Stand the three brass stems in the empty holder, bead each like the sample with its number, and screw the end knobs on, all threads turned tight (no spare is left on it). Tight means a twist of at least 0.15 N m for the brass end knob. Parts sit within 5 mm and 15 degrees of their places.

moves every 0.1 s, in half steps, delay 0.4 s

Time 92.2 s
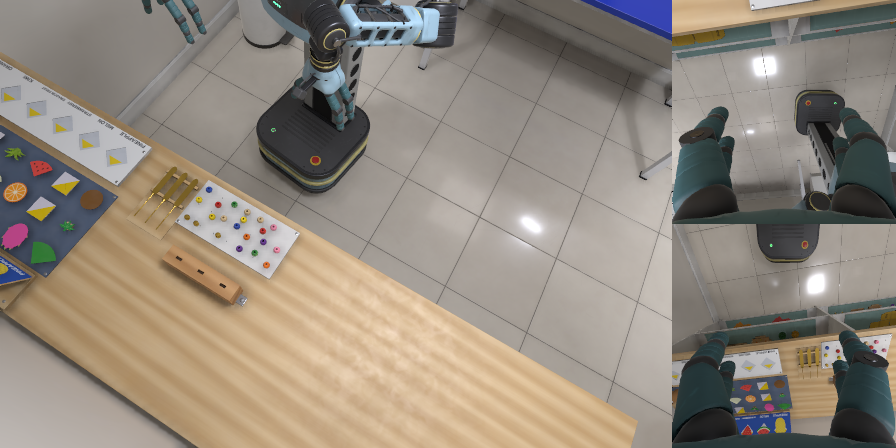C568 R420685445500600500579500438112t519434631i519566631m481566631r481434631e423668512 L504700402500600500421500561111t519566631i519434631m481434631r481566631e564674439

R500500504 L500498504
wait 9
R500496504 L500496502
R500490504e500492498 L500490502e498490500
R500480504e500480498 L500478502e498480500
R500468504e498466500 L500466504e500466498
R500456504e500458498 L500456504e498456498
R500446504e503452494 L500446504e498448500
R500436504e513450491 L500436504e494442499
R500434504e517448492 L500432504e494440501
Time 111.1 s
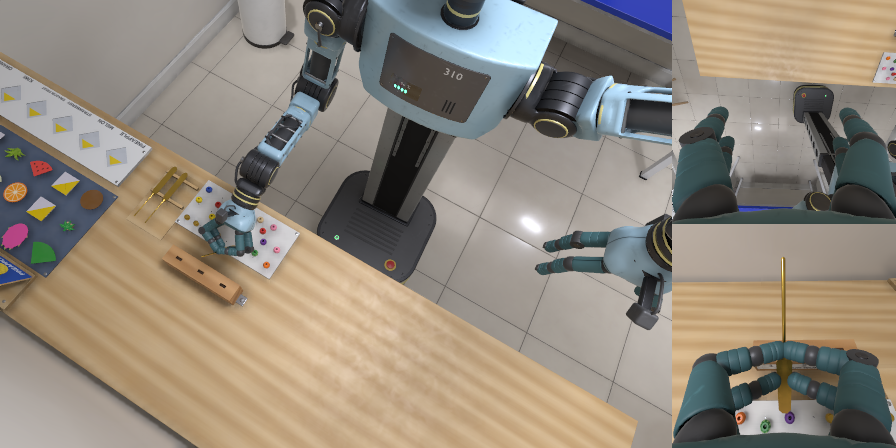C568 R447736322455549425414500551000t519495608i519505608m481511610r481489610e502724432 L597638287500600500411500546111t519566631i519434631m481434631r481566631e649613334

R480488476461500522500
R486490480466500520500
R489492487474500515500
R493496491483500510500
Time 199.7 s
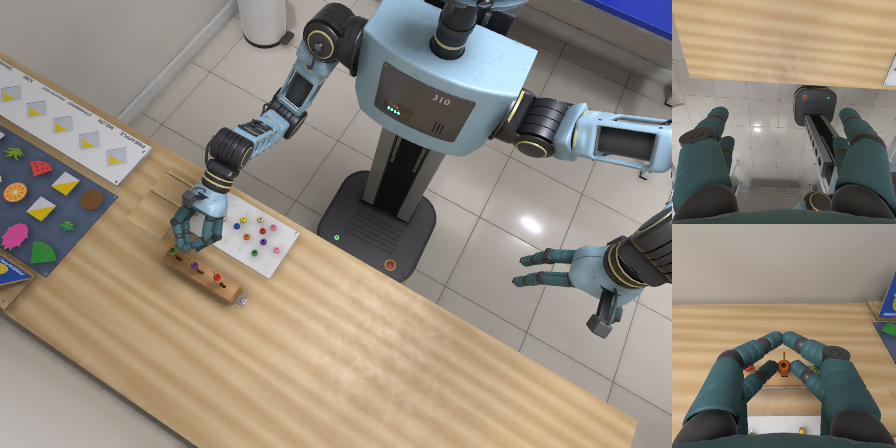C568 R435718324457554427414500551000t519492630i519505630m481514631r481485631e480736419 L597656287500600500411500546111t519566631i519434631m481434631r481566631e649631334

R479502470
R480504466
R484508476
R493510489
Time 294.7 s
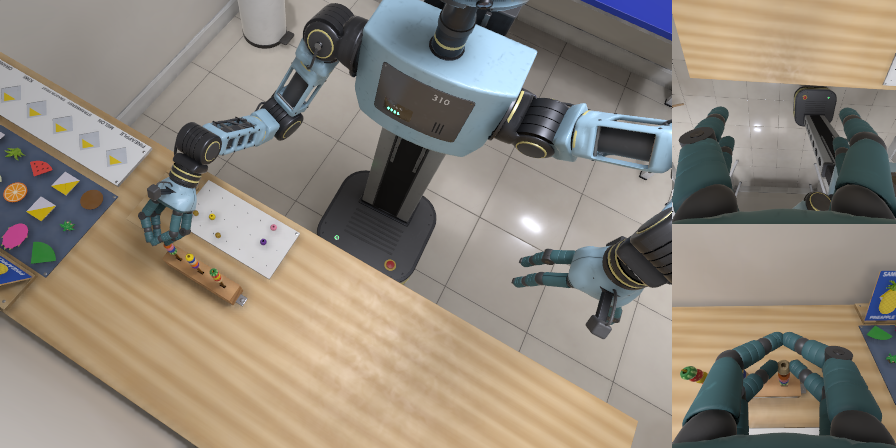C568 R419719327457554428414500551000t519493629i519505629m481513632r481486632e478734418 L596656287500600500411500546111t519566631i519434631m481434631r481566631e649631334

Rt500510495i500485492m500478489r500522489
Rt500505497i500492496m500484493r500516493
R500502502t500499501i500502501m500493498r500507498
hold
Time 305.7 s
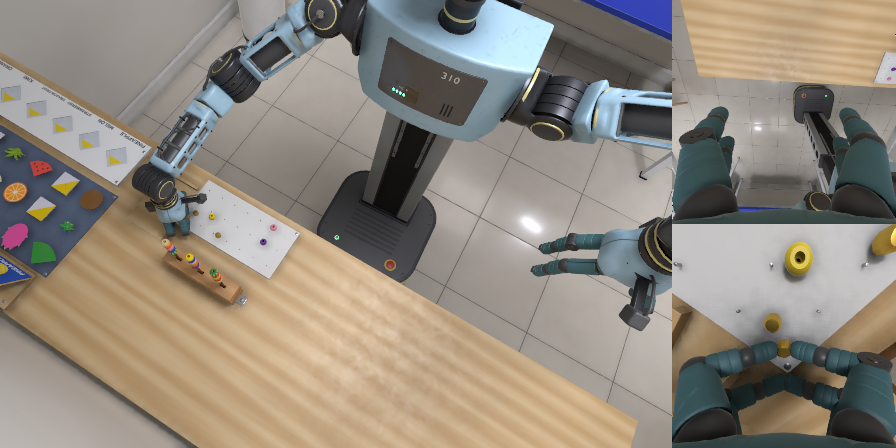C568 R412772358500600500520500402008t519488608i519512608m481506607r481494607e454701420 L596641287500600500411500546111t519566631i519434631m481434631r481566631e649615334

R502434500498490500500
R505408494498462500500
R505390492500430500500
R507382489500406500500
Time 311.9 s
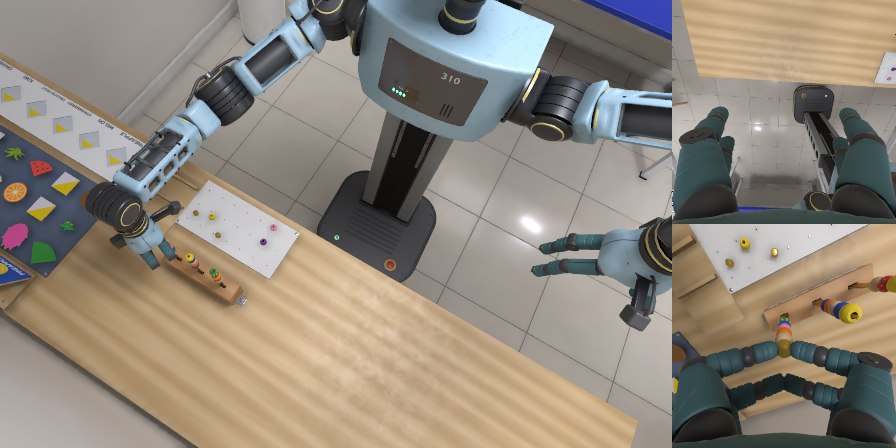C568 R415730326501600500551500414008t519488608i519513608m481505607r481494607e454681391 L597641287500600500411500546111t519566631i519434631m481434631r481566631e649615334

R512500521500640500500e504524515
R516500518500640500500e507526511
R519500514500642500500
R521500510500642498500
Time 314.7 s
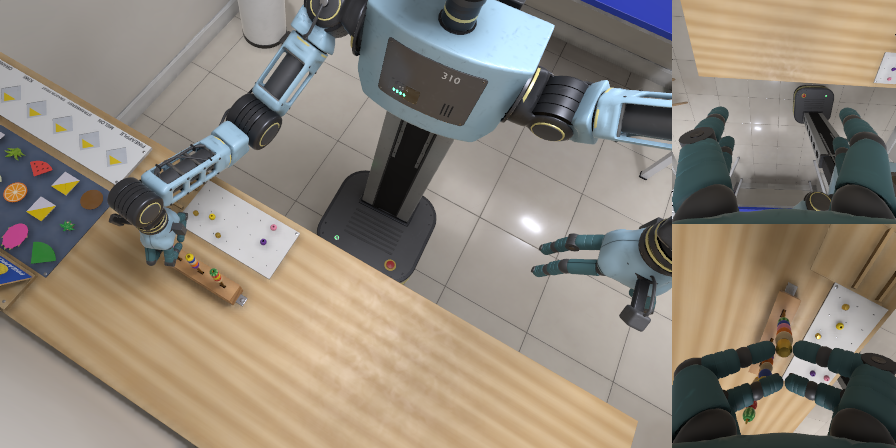C568 R424729327500600500507500600016t519484608i519516609m481509608r481491608e468695386 L597641287500600500411500546111t519566631i519434631m481434631r481566631e650615334

R484492518500360500500
R480492514500360500500
R479494510500360498500
R477496506498360498500
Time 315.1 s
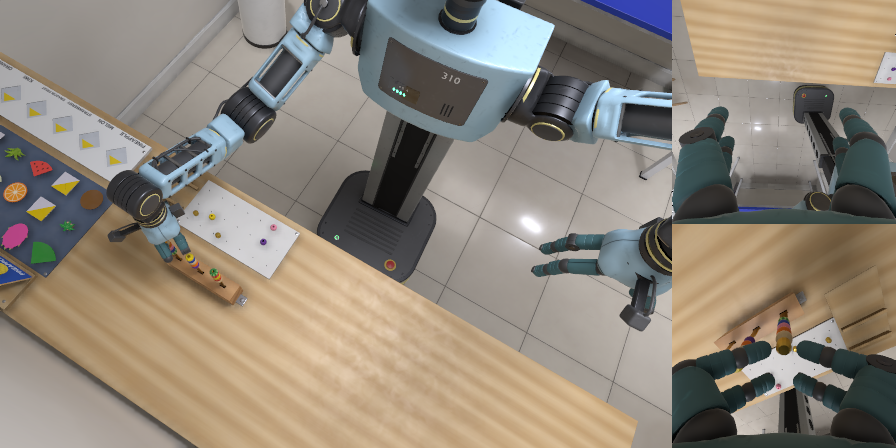C568 R422728331500600500434500575020t519482608i519518609m481517609r481483609e463696392 L597641287500600500411500546111t519566631i519434631m481434631r481566631e650615334

R478498502498360498500
R478498498498360500500
R483500492498360500500
R485498488498360500500
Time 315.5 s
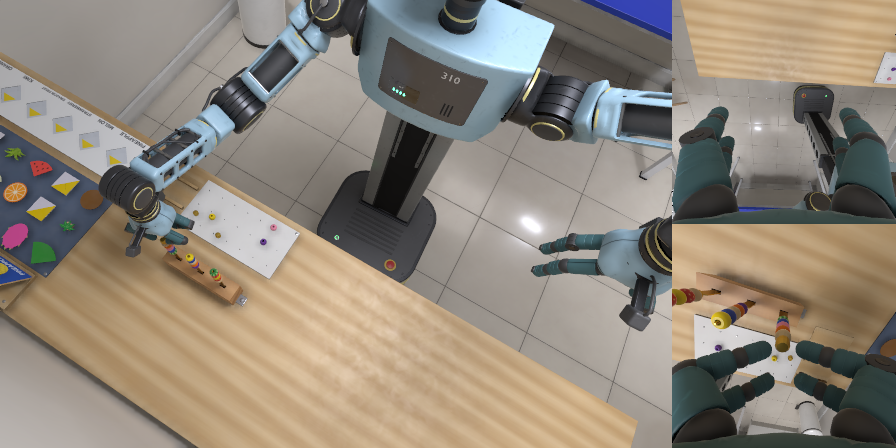C568 R419727332500600500401500511020t519482608i519518609m481518609r481483609e459694395 L596641287500600500411500546111t519566631i519434631m481434631r481566631e650615334

R488498485500360500500
R490498483498360502500
R496498481498360502500
R502498480498360500500
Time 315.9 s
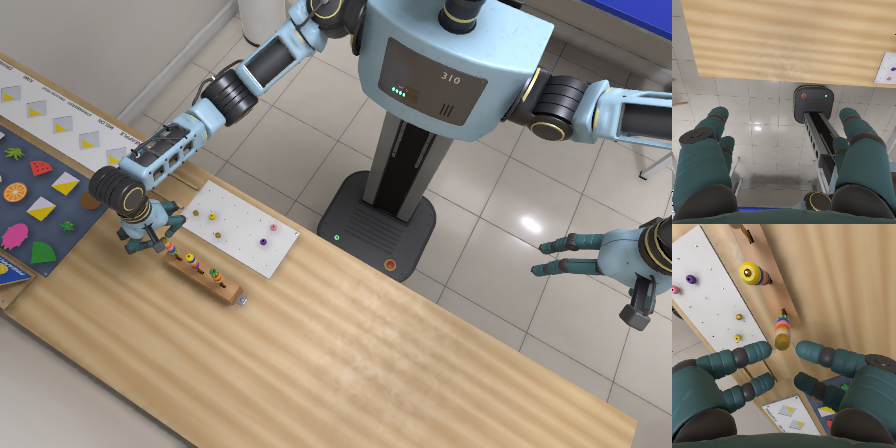C568 R416727331501600500425501434020t519482608i519518609m481518609r481483609e455689395 L596641287500600500411500546111t519566631i519434631m481434631r481566631e650615334

R506498481500360500500
R510498481500360500500
R514498483498360500500
R518498486498360500500
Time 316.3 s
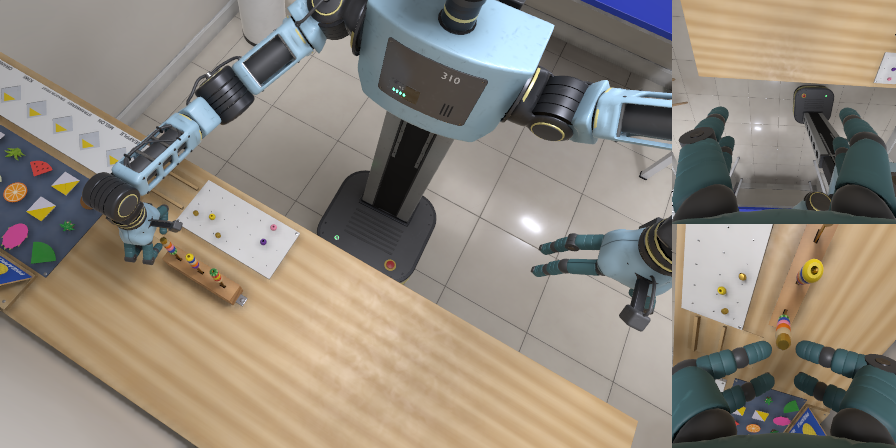C568 R414727327500600500509500400020t519482608i519518609m481518609r481483609e454682392 L596641287500600500411500546111t519566631i519434631m481434631r481566631e650615334

R521500492498360500500
R523498496500360500500
R522498500500360500500
R524498505498360500500e488498515
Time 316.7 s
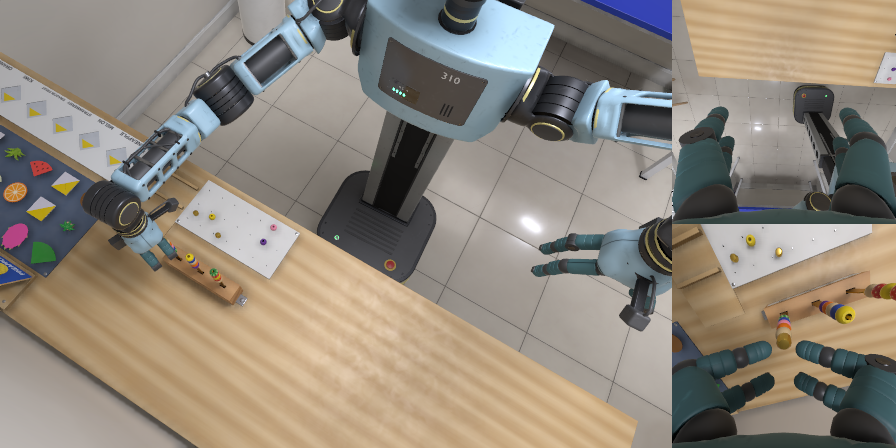C568 R416727324501600500580499440020t519482608i519518609m481518609r481483609e454680390 L596641287500600500411500546111t519566631i519434631m481434631r481566631e650615334

R523500509498360500500
R521500512498368500500
R513500511500408500500
R507498509500452500500
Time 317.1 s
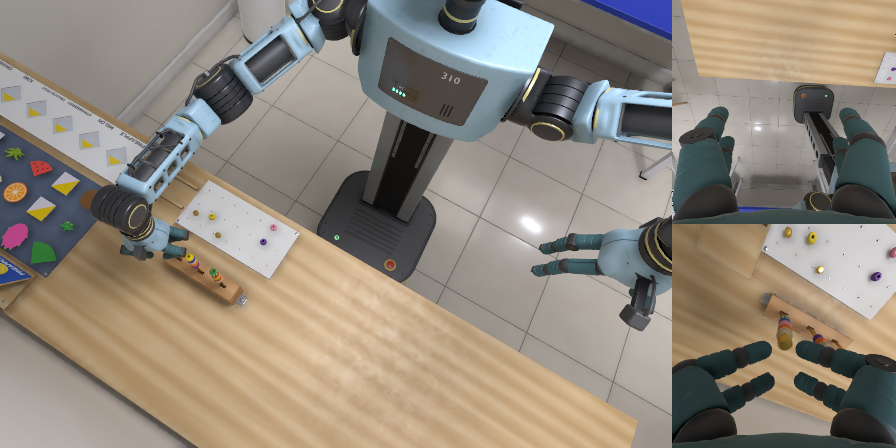C568 R419727323500600500600500508020t519482608i519518609m481518609r481483609e454680391 L596641287500600500411500546111t519566631i519434631m481434631r481566631e650615334

hold
R502498502
hold
Rt500504501i500495501m500495500r500505501
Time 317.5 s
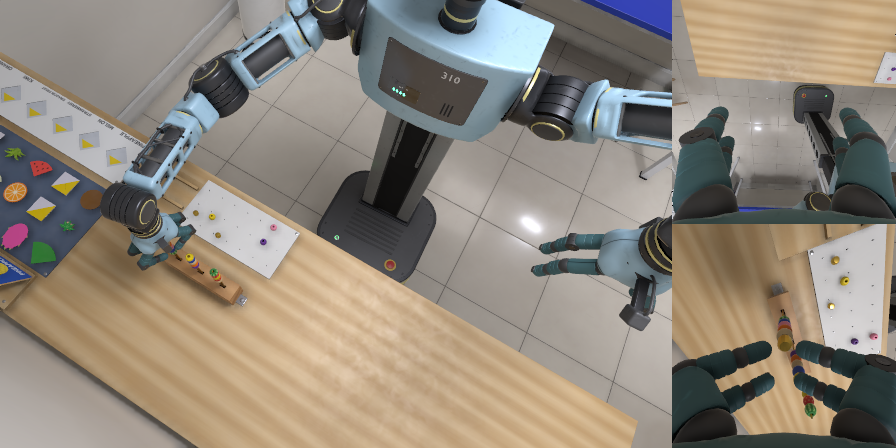C568 R422727324500600500571500570020t519482608i519518609m481518609r481483609e451680395 L596641287500600500411500546111t519566631i519434631m481434631r481566631e650615334

hold
R504500502500502500500t500505500i500495500m500495500r500505500
R504500502500504500500t500505500i500495500m500495500r500505500
R502500502500506500500t500505500i500495500m500495500r500505500
R500498502500510500500t500505500i500495500m500495500r500505500
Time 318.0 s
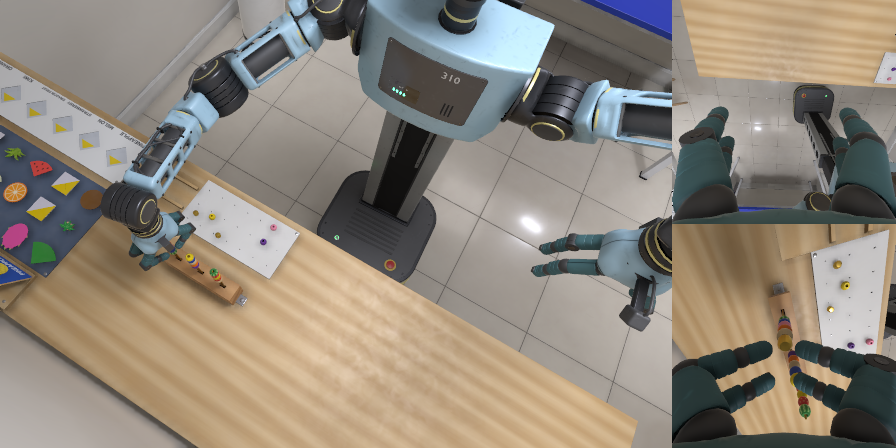C568 R422727324500600500569500572014t519485609i519515609m481515609r481486609e451680395 L596641287500600500411500546111t519566631i519434631m481434631r481566631e650615334

R500498500500516500500t500505500i500495500m500495500r500505500
R496498498500536500500t500499500i500500499m500495500r500505500
R492500497500562500500t500503497i500495496m500497497r500503497
R487500495500594500500t500505495i500491493m500494494r500506494
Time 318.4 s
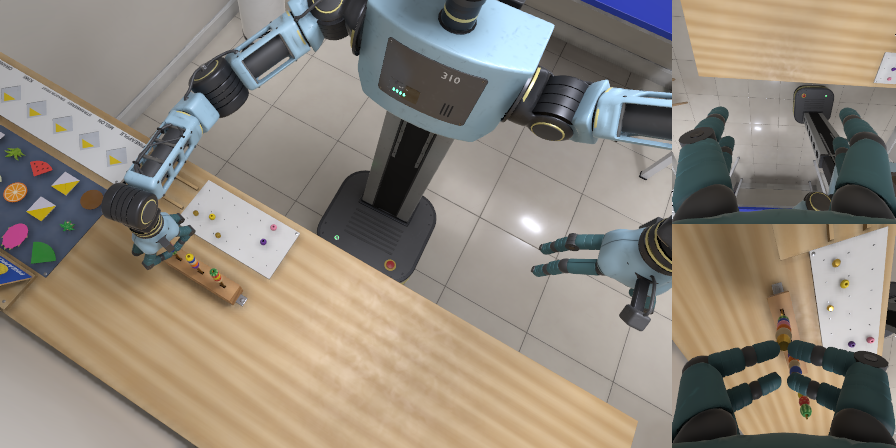C568 R422727324500600500571500571005t519490609i519511609m481510609r481490609e451680395 L596641287500600500411500546111t519566631i519434631m481434631r481566631e650615334

R482500496500620500500t500505496i500493495m500496495r500504495
R480500500500634500500r500504496
R479500504500640500500i500492494r500504496
R479500508500642500500t500506496m500495496r500505496
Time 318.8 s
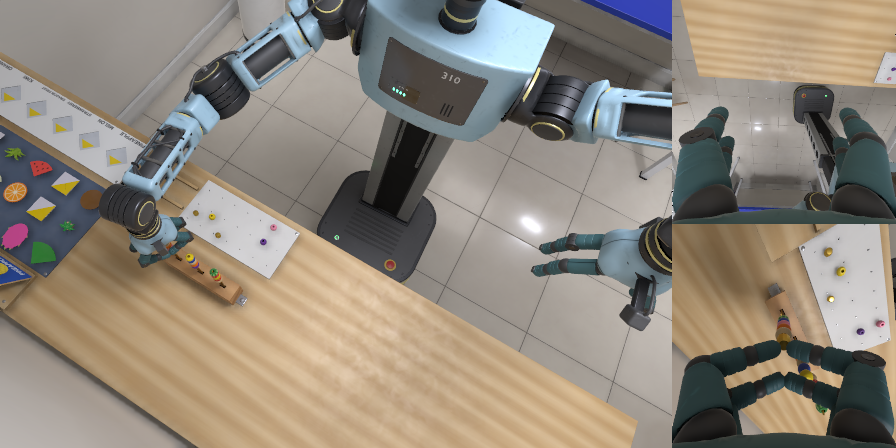C568 R421727324500600500586500551004t519490609i519510609m481507609r481494609e452680394 L596641287500600500411500546111t519566631i519434631m481434631r481566631e650615334

R481500512500642500500i500491494
R482500516500642502500t500507495i500490493m500494496r500506496
R486500521502642500500
R489500523502642500500i500489492m500493495r500507495
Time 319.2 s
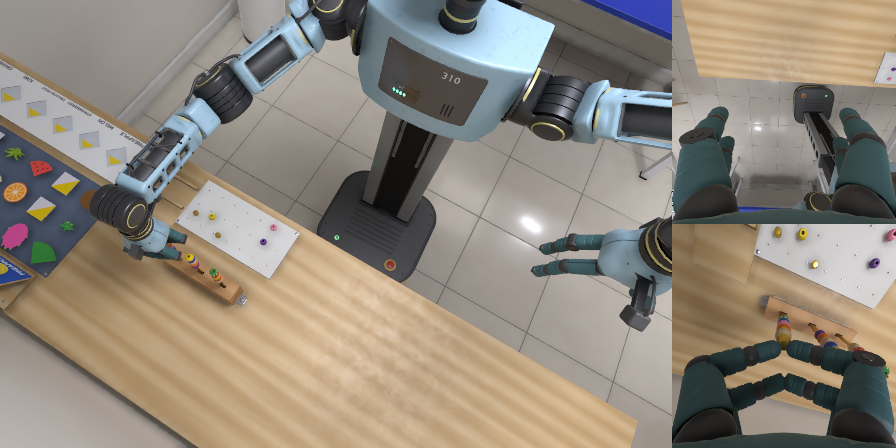C568 R418727323501600500597499475003t519490609i519510609m481506607r481494607e454679391 L597641287500600500411500546111t519566631i519434631m481434631r481566631e650615334

R495500526502642500500
R499500526500642502500t500508494i500489491m500493494r500508494e494522519
R505500527500642500500
R509500525500642500500
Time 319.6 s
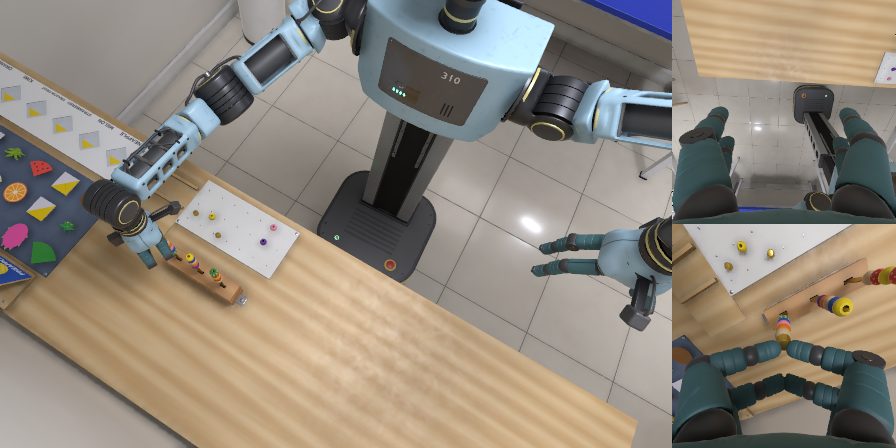C568 R415727326501600500536500407003t519490609i519510609m481506607r481495607e454681391 L597641287500600500411500546111t519566631i519434631m481434631r481566631e650615334

R514500522500642500500
R518498518502642500500
R521498514502642500500
R523500511500642500500
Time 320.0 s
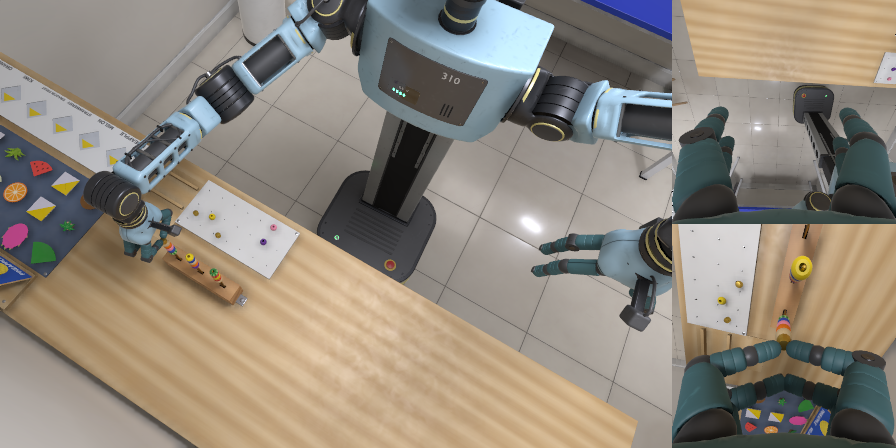C568 R415727329500600500464500407003t519490609i519510609m481506607r481495607e453684394 L597641287500600500411500546111t519566631i519434631m481434631r481566631e649615334

R523500507500642500500
R524500501500642500500
R525498497500642498500
R523498492500642498500
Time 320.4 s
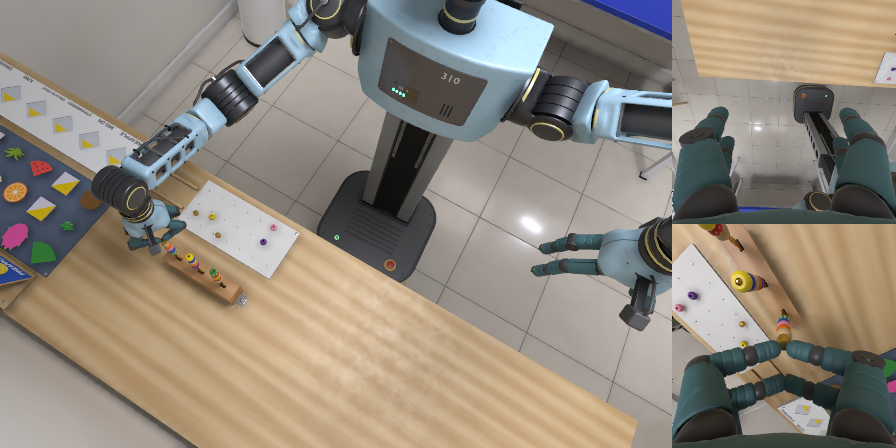C568 R418727332500600500403500475003t519490609i519510609m481506607r481495607e456691396 L596641287500600500411500546111t519566631i519434631m481434631r481566631e649615334

R519498488502642500500
R516498484502642500500
R512498481502642500500e526496467
R506498481500642500500
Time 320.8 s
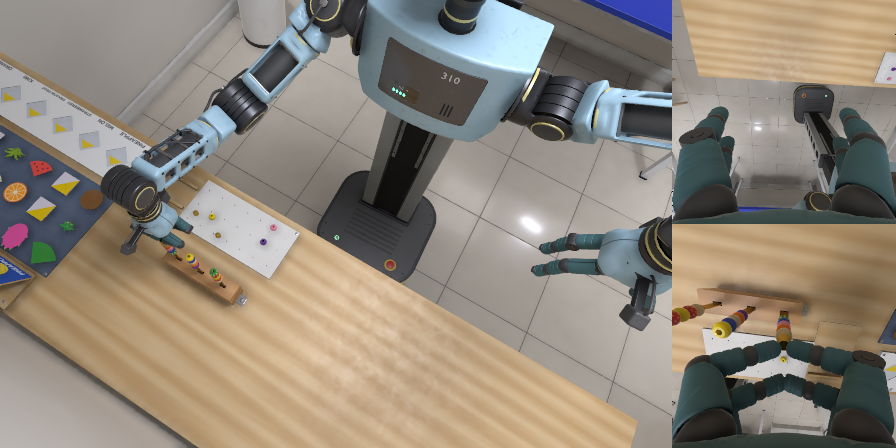C568 R422727331501600499417501556003t519490609i519510609m481506607r481495607e461695393 L596641287500600500411500546111t519566631i519434631m481434631r481566631e649615334

R502500482500634500500
R499500488500594500500
R501498494502550500500
hold
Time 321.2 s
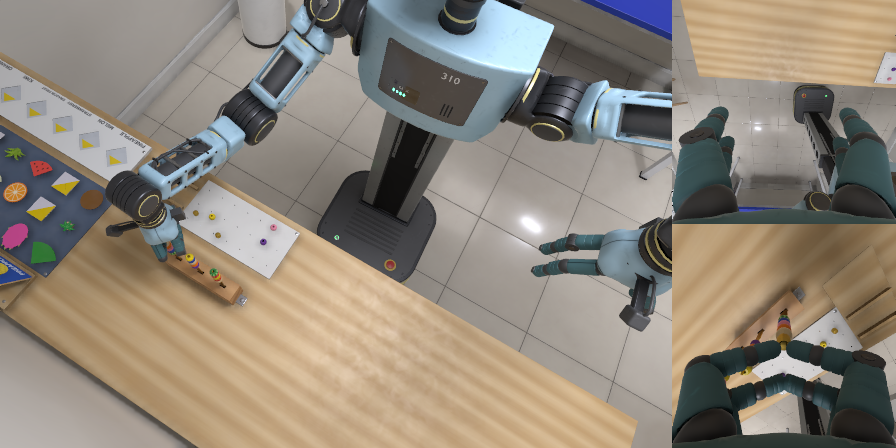C568 R424727329501600500477500597003t519490609i519510609m481506607r481495607e465696389 L597641287500600500411500546111t519566631i519434631m481434631r481566631e649615334

hold
hold
R502500504500496502500t500506496i500491494m500494496r500506496
R502500504500494502500t500502499i500497498m500498499r500502499
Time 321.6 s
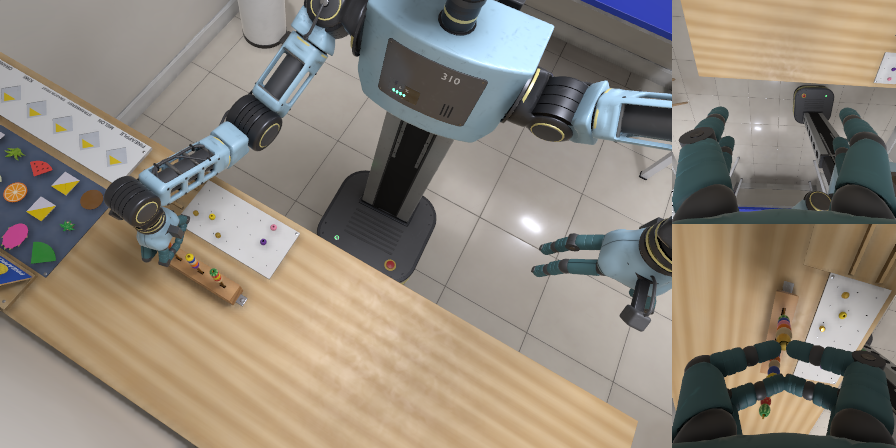C568 R424727326501600500529500596003t519490609i519510609m481506607r481495607e468694385 L597641287500600500411500546111t519566631i519434631m481434631r481566631e649616334

R502498504500490500500t500499500i500501500m500501500r500499500
R502498504498484500500t500496500i500504500m500503500r500497500
R501498508498462500500t500494500i500506500m500505500r500495500
R500500514500436500500t500493500i500507500m500509501r500490501
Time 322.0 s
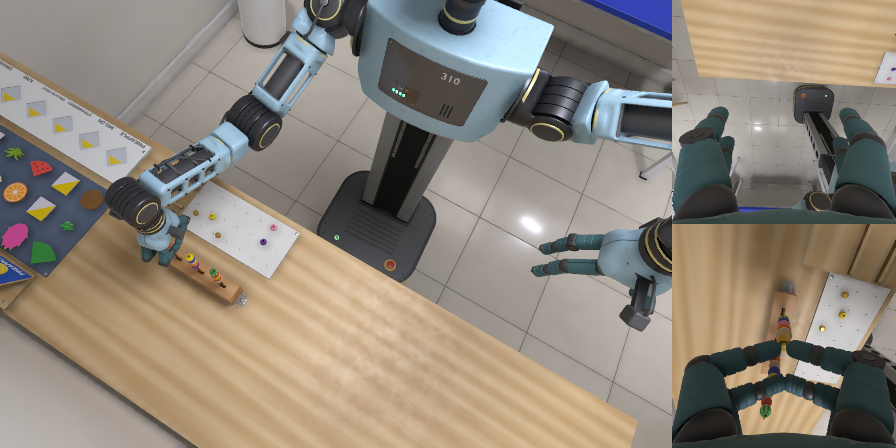C568 R424727326500600500528500596004t519490609i519510609m481506607r481495608e468695385 L597641287500600500411500546111t519566631i519434631m481434631r481566631e649616334

R500500520500404500500m500508501
R495500524500380500500m500506501
R491500523498366500500
R487500523500360500500r500498500
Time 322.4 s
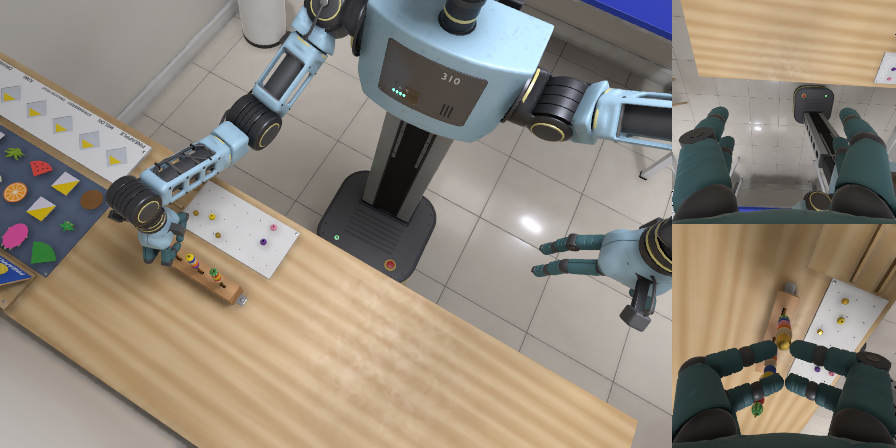C568 R424727327500600500514500599012t519486609i519514609m481509608r481491608e468695385 L597641287500600500411500546111t519566631i519434631m481434631r481566631e649616334

R484498518500358500500m500501500e465484530
R482498514500358500500e465478526
R481500512498360498500e465474522
R479500508498360498500
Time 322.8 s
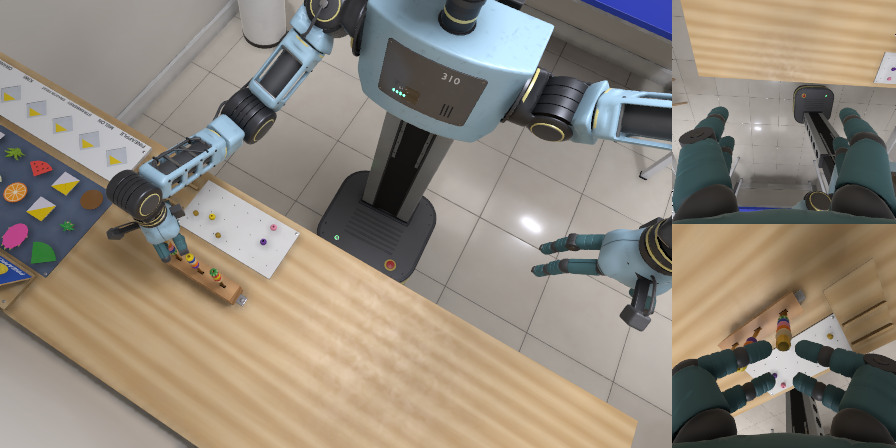C568 R423727331500600500438500579019t519482609i519518609m481517609r481483609e463696391 L597641287500600500411500546111t519566631i519434631m481434631r481566631e649616334

R478500502498358498500
R478498498500358500500
R481498492500358500500
R483498488498358500500
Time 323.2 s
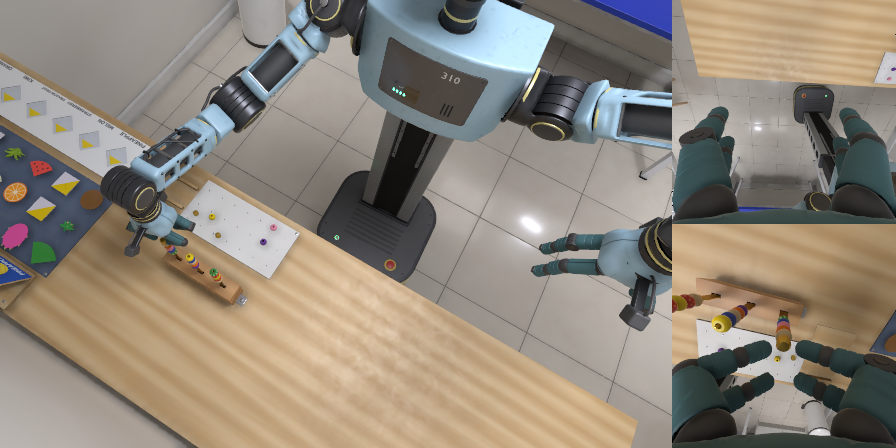C568 R420727332500600500401500517019t519482609i519518609m481517609r481482609e459694395 L596641287500600500411500546111t519566631i519434631m481434631r481566631e650615334

R486498484498358500500
R490498483498358500500
R496498481498358500500
R500498480498358500500
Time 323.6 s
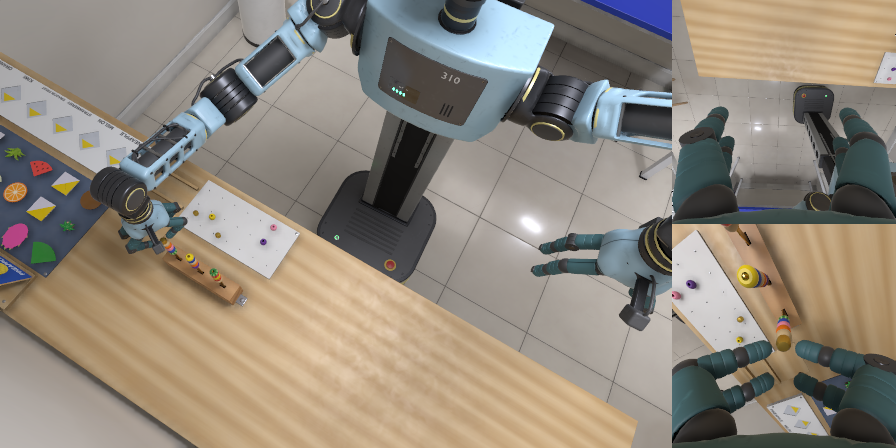C568 R416728331500600500429501429019t519482609i519518609m481517609r481482609e454687396 L596641287500600500411500546111t519566631i519434631m481434631r481566631e650615334

R504498480498358500500
R510498481500358502500
R514498483500358502500
R518498486500358502500
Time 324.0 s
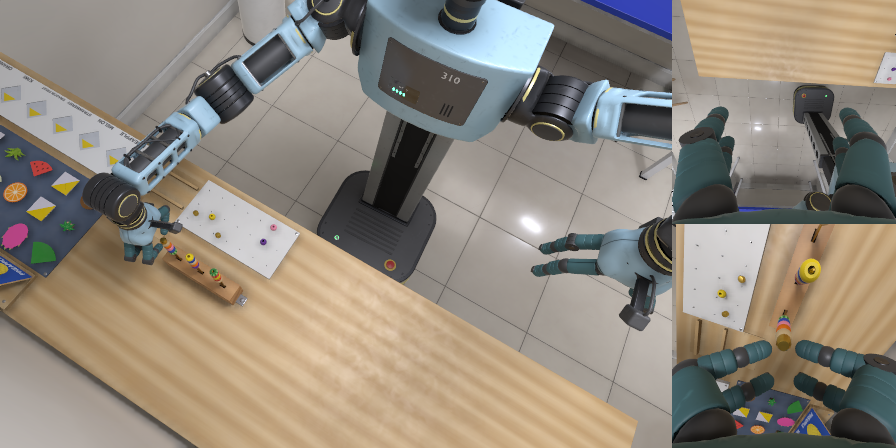C568 R414728328501600500495500400019t519482609i519518609m481517609r481482609e453683393 L596641287500600500411500546111t519566631i519434631m481434631r481566631e650615334

R519498490498360500500
R523498494498360500500
R524498501498358500500
R524498505500358500500
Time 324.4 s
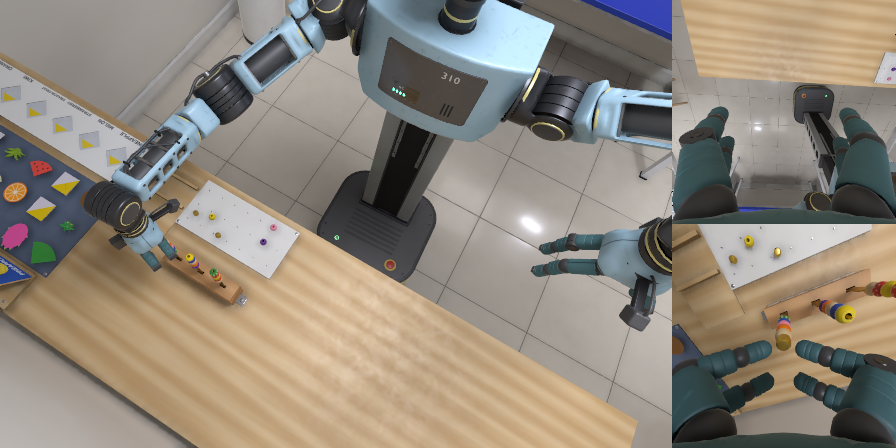C568 R416728324500600500579500438019t519482609i519518609m481517609r481482609e454679390 L596641287500600500411500546111t519566631i519434631m481434631r481566631e650615334

R523498509500358500500
R521498512500366500500
R515500512500404500500
hold
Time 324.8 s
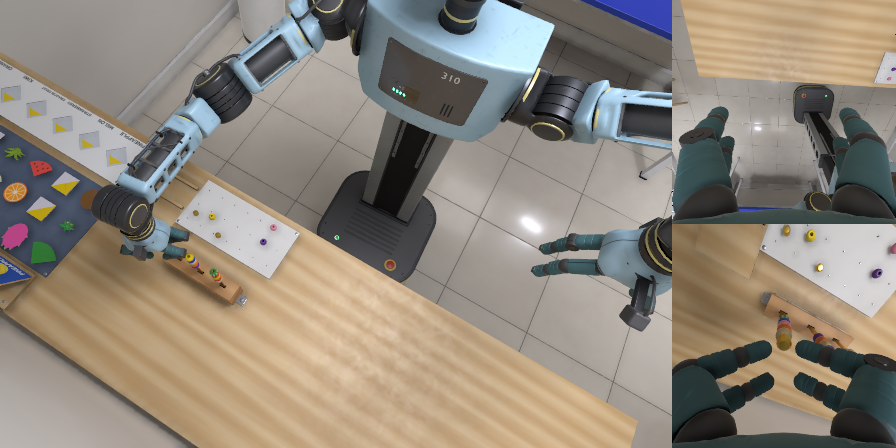C568 R419727323500600500600500507019t519482609i519518609m481517609r481482609e453680391 L596641287500600500411500546111t519566631i519434631m481434631r481566631e650615334

hold
hold
hold
Rt500505499i500495499m500495500r500505500
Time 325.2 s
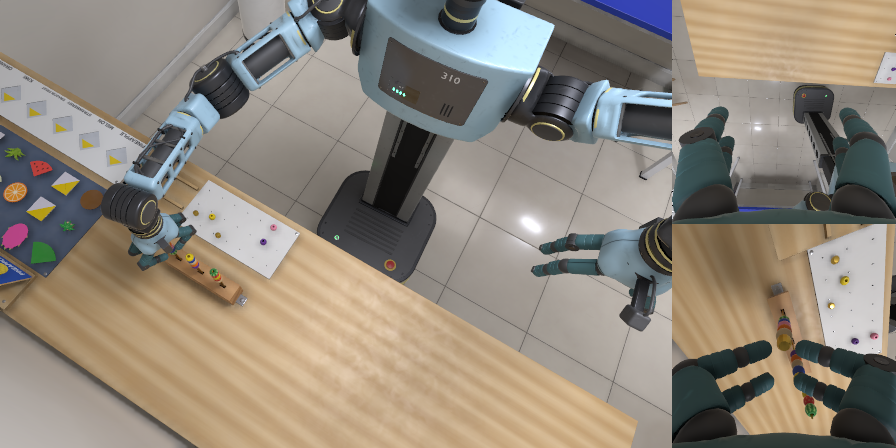C568 R422727324500600500571500570019t519482609i519518609m481517609r481482609e452681395 L596641287500600500411500546111t519566631i519434631m481434631r481566631e650615334

R502498502500502500500
R500498502500504500500t500505500i500495500r500505500
R500498502500506500500t500505500i500495500m500495500r500505500
R500500502500510500500t500505500i500495500m500495500r500505500
R500500502500516500500t500505500i500495500r500505500
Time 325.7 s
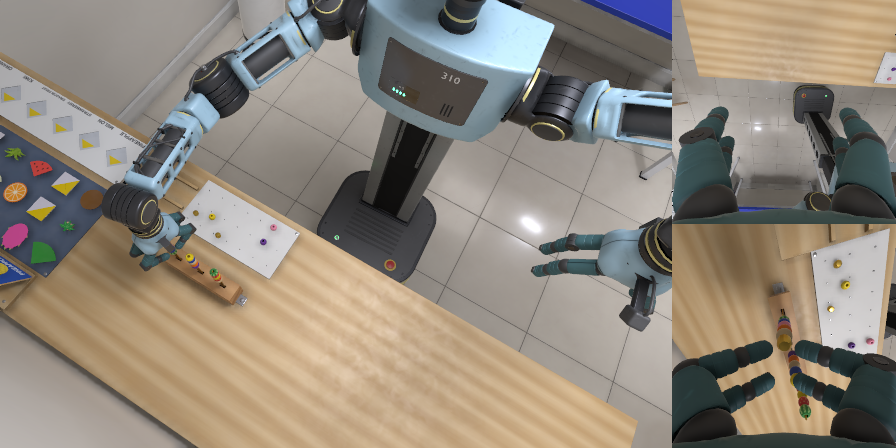C568 R422727324500600500569500572015t519484609i519516609m481515609r481484609e451681395 L596641287500600500411500546111t519566631i519434631m481434631r481566631e650615334

R496500500500536500500t500505500i500495500m500495500r500505500
R492500497500562500500t500499500i500500499m500495500r500505500
R487500495500594500500t500502498i500497497m500499499r500501499
R482500496500620500500t500504496i500493494m500496496r500504496
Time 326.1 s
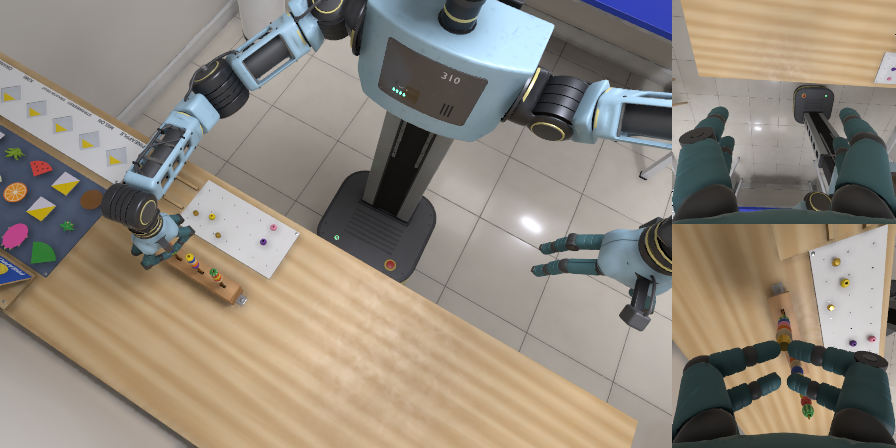C568 R422727324500600500573500568004t519490609i519510609m481509609r481491609e452680395 L596641287500600500411500546111t519566631i519434631m481434631r481566631e650615334

R480500498500634500500i500493496
R479500504500640500500t500505497i500492495m500495496r500505496
R479500508500642500500
R481500512500642500500t500506496i500491494r500505496e500496496
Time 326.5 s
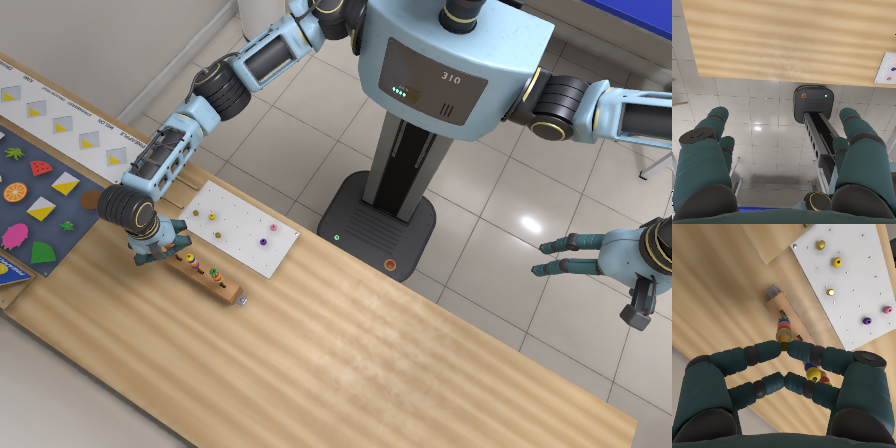C568 R421727323500600500593500536004t519490609i519510609m481507609r481493609e453680393 L597641287500600500411500546111t519566631i519434631m481434631r481566631e650615334

R482500516500642500500m500495496r500506496
R486500521500642502500
R489500523500642500500t500507495i500489493m500493495r500507495
R495500526500642500500
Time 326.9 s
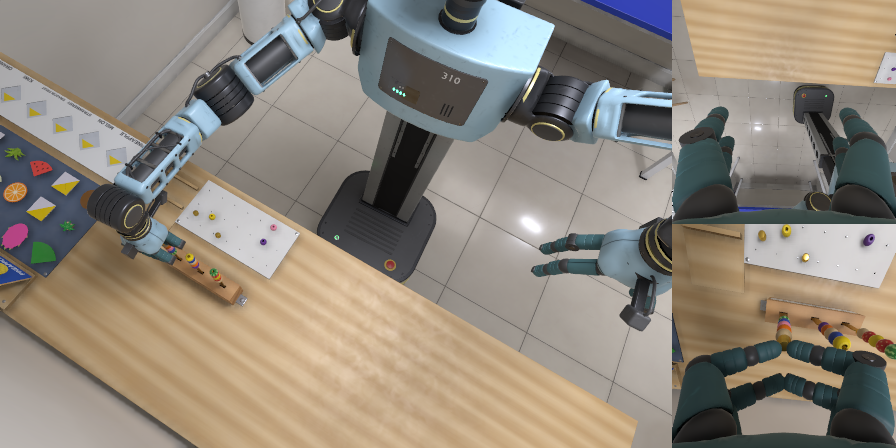C568 R417727323501600500589499455003t519490609i519510609m481506607r481494607e454680390 L597641287500600500411500546111t519566631i519434631m481434631r481566631e650615334

R499500526502642500500t500508494i500488491m500492494r500507494
R505500527502642500500
R509500525502642500500
R514500522500642500500
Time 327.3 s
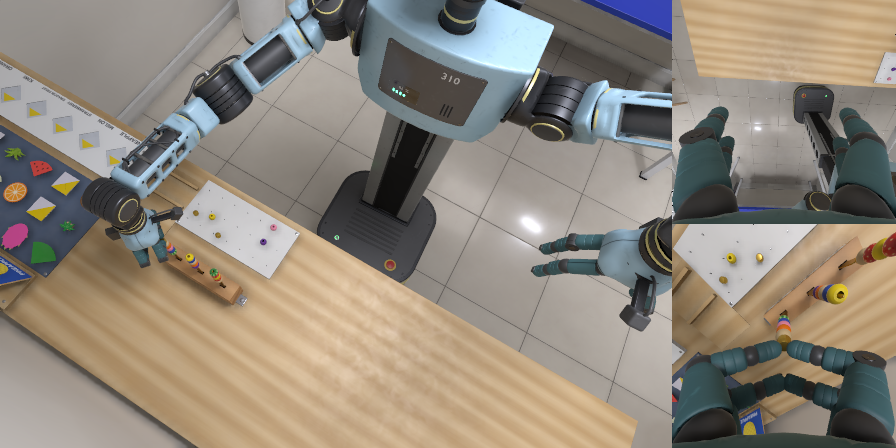C568 R414727326500600500526499403003t519490609i519510609m481506607r481495607e453681392 L596641287500600500411500546111t519566631i519434631m481434631r481566631e649615334

R518500518500642500500
R521500514500642500500
R523500511500642500500
R523500507500642500500
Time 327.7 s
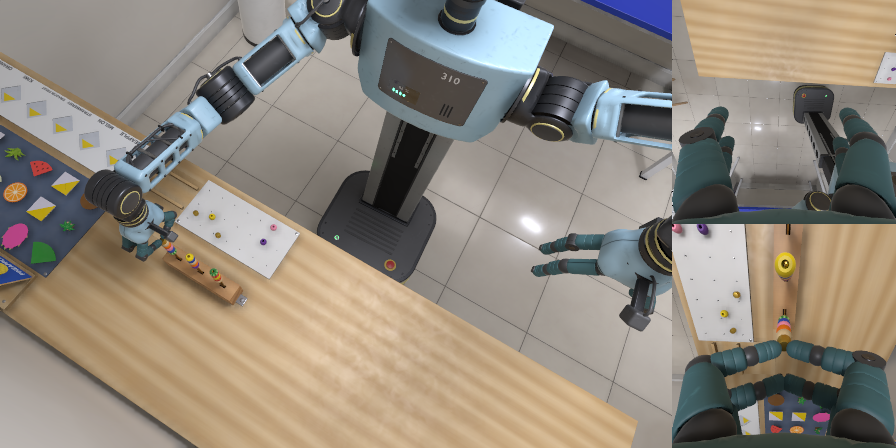C568 R415727330500600500445500417003t519490609i519510609m481505607r481495607e454685395 L596641287500600500411500546111t519566631i519434631m481434631r481566631e649615334

R526500501500642498500e521520488
R525498497502642498500
R521498492502642498500
R519500488502642500500
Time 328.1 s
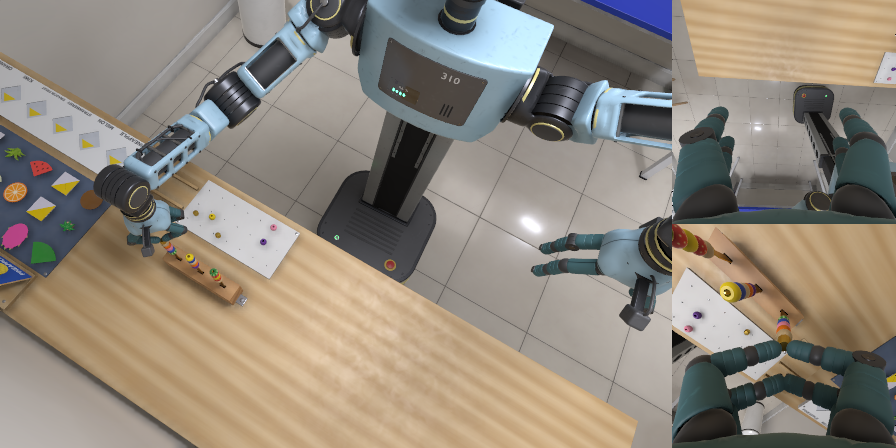C568 R419727332500600499400500496003t519490609i519510609m481505607r481495607e457693396 L596641287500600500411500546111t519566631i519434631m481434631r481566631e649615334

R516500484500642500500
R512500481500642500500
R506498481500642500500
R502500480502634500500
